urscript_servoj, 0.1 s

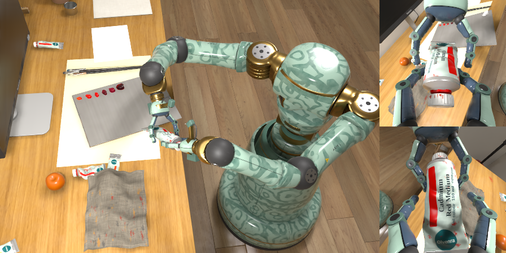R joints 86 69 -50 100 111 -65 34, 493 -217 148, 47 66 -58, 87 -27 40, 68, tips 0 -40 96, 0 39 97. L joints 91 -6 -46 63 -93 71 -152, 497 -197 150, -1 -86 -50, -87 25 -42, 33, tips 0 21 96, 0 -23 96. Torso joints 144. Camera 959 180 971, -51 -35 -79, -61 79 4
servoj([1.5085, 1.2100, -0.8683, 1.7509, 1.9386, -1.1351, 0.5918]) # right
rq_move(46) # right
set_thumb([0.000, -0.040, 0.096]) # right
set_index([0.000, 0.039, 0.097]) # right
servoj([1.5853, -0.1106, -0.8015, 1.0966, -1.6318, 1.2350, -2.6571]) # left
rq_move(153) # left
set_thumb([0.000, 0.021, 0.096]) # left
set_index([0.000, -0.023, 0.096]) # left
set_torso([0.144])

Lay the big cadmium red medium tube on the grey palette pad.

servoj([1.5206, 1.2455, -0.8433, 1.7450, 1.9781, -1.1749, 0.5740]) # right
servoj([1.5853, -0.1102, -0.8011, 1.0976, -1.6314, 1.2348, -2.6566]) # left
rq_move(198) # left
set_thumb([0.000, -0.008, 0.081]) # left
set_index([0.000, 0.017, 0.073]) # left
